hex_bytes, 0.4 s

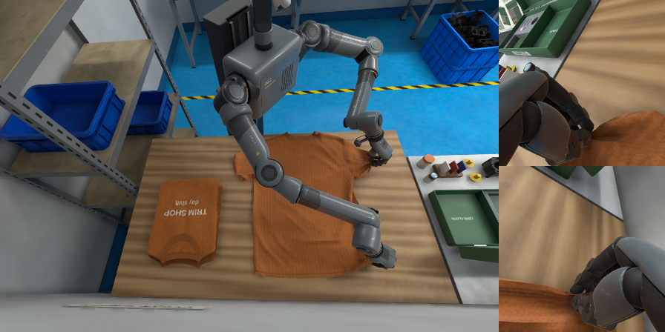R 388 925 111, -5 100 2, 93 5 -35, 0, tips 18 44 121, 24 58 125, 6 56 124, -13 51 121. L 475 907 495, -4 100 3, -80 -5 59, 0, tips 16 -45 120, 24 -56 124, 6 -55 124, -13 -50 121. Base. Camera 957, -7 87 48, 100 8 0

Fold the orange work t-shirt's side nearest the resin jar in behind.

7E97E87A08047FC7BDFFF8008008008008008008008008008008008007CD8057457CD80A796FFF800800800800800800800800800800800800800800800
